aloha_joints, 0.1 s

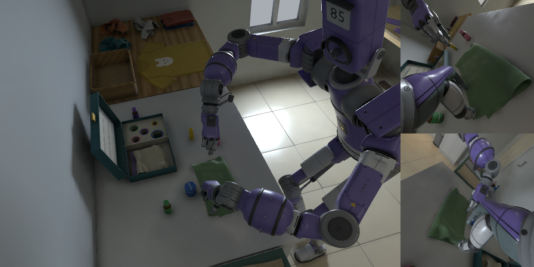R joints 112 54 -89 109 91 -48 -32, 512 -112 103, 21 -4 -98, 17 98 0, 29, tips 15 17 124, 15 77 125, 6 43 74, -10 40 66. L joints 86 37 -64 87 83 -56 -58, 570 73 15, 28 -1 -96, 0 100 -1, 32, tips 14 -14 125, 15 -78 125, 6 -43 74, -10 -40 66. Torso joints 370. Base. Camera 711 624 971, -15 -68 -72, -96 27 -5
[1.498, 0.639, -1.114, 1.510, 1.450, -0.981, -1.017, 0.33, 0.014, -0.014, 0.125, 0.015, -0.078, 0.125, 0.006, -0.043, 0.074, -0.010, -0.040, 0.066, 1.949, 0.944, -1.549, 1.902, 1.584, -0.839, -0.563, 0.30, 0.015, 0.017, 0.124, 0.015, 0.077, 0.125, 0.006, 0.043, 0.074, -0.010, 0.040, 0.066, 0.370, 0.000, 0.000, 0.000]

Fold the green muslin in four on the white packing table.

[1.494, 0.634, -1.113, 1.501, 1.456, -0.977, -1.026, 0.15, 0.015, -0.019, 0.124, 0.015, -0.074, 0.125, 0.006, -0.044, 0.074, -0.010, -0.040, 0.066, 1.949, 0.943, -1.548, 1.899, 1.586, -0.840, -0.565, 0.29, 0.015, 0.016, 0.124, 0.015, 0.077, 0.125, 0.006, 0.043, 0.074, -0.010, 0.040, 0.066, 0.370, 0.000, 0.000, 0.000]
